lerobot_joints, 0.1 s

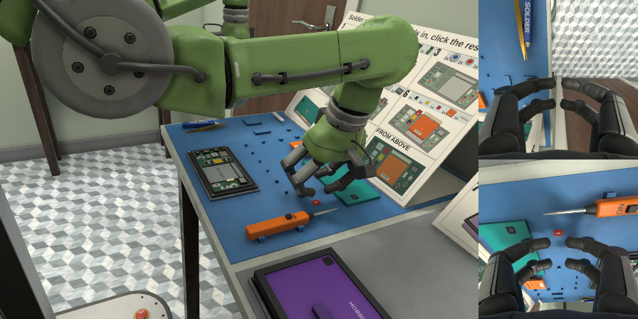R joints -2 -14 41 66 157 112 -30, 461 -126 21, 1 23 -97, -100 6 1, 19, tips 19 -18 130, 18 17 131, -18 18 130, -18 -17 130. L joints 9 -8 30 86 127 138 28, 455 256 84, 1 0 -100, 0 100 0, 6, tips 19 11 130, 18 -11 130, -18 -11 131, -18 11 130. Torso joints 818. Base. Camera 147 -485 350, 36 77 -53, 92 -38 6
{"right_j1.pos": -2.0, "right_j2.pos": -13.6, "right_j3.pos": 41.0, "right_j4.pos": 65.8, "right_j5.pos": 156.8, "right_j6.pos": 112.3, "right_j7.pos": -30.5, "right_grip.pos": 15, "right_thumb_x.pos": 18.5, "right_thumb_y.pos": -17.6, "right_thumb_z.pos": 130.3, "right_index_x.pos": 18.4, "right_index_y.pos": 17.3, "right_index_z.pos": 130.6, "right_middle_x.pos": -18.4, "right_middle_y.pos": 17.6, "right_middle_z.pos": 130.3, "right_ring_x.pos": -18.4, "right_ring_y.pos": -17.5, "right_ring_z.pos": 130.5, "left_j1.pos": 8.9, "left_j2.pos": -7.8, "left_j3.pos": 30.3, "left_j4.pos": 85.9, "left_j5.pos": 127.4, "left_j6.pos": 138.2, "left_j7.pos": 28.2, "left_grip.pos": 5, "left_thumb_x.pos": 18.9, "left_thumb_y.pos": 11.2, "left_thumb_z.pos": 130.1, "left_index_x.pos": 18.4, "left_index_y.pos": -10.9, "left_index_z.pos": 130.2, "left_middle_x.pos": -18.4, "left_middle_y.pos": -10.8, "left_middle_z.pos": 130.5, "left_ring_x.pos": -18.4, "left_ring_y.pos": 11.0, "left_ring_z.pos": 130.2, "t1.pos": 818.0, "forward.pos": 0.0, "left.pos": 0.0, "turn_left.pos": 0.0}

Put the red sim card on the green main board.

{"right_j1.pos": -2.0, "right_j2.pos": -13.5, "right_j3.pos": 40.7, "right_j4.pos": 65.7, "right_j5.pos": 156.8, "right_j6.pos": 111.8, "right_j7.pos": -30.2, "right_grip.pos": 15, "right_thumb_x.pos": 18.5, "right_thumb_y.pos": -17.8, "right_thumb_z.pos": 130.4, "right_index_x.pos": 18.4, "right_index_y.pos": 17.9, "right_index_z.pos": 130.5, "right_middle_x.pos": -18.4, "right_middle_y.pos": 17.7, "right_middle_z.pos": 130.3, "right_ring_x.pos": -18.4, "right_ring_y.pos": -17.6, "right_ring_z.pos": 130.4, "left_j1.pos": 8.9, "left_j2.pos": -7.8, "left_j3.pos": 30.4, "left_j4.pos": 85.9, "left_j5.pos": 127.4, "left_j6.pos": 138.3, "left_j7.pos": 28.2, "left_grip.pos": 5, "left_thumb_x.pos": 18.9, "left_thumb_y.pos": 10.7, "left_thumb_z.pos": 130.3, "left_index_x.pos": 18.4, "left_index_y.pos": -10.4, "left_index_z.pos": 130.4, "left_middle_x.pos": -18.4, "left_middle_y.pos": -10.8, "left_middle_z.pos": 130.1, "left_ring_x.pos": -18.4, "left_ring_y.pos": 10.6, "left_ring_z.pos": 130.1, "t1.pos": 818.0, "forward.pos": 0.1, "left.pos": 0.0, "turn_left.pos": 0.0}
